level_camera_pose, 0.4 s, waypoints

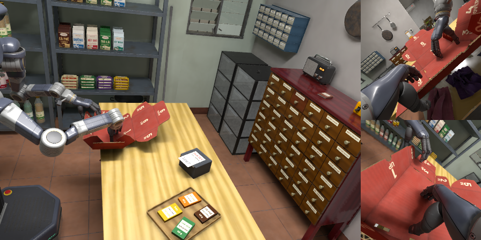R -242 890 1208, 1 100 2, -20 -2 98, 85, tips 15 -4 124, 21 97 125, 4 96 125, -13 97 121, -28 98 106. L -394 871 1363, 41 91 1, -91 41 -3, 65, tips 15 -7 124, 21 -87 125, 4 -87 125, -13 -88 122, -28 -89 109. Base. Camera 1727, 8 51 86, 99 -15 0
R439723552501600502480498598085t500500500i500500500m500500500r500500500l500500500 L402718591541591501409541497065t500500500i500500500m500500500r500500500l500500500 B500500500

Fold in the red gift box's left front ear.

R439726552500600498480502598086t499503500i501500500m499506502 L403718593538592503408538494065i500501500
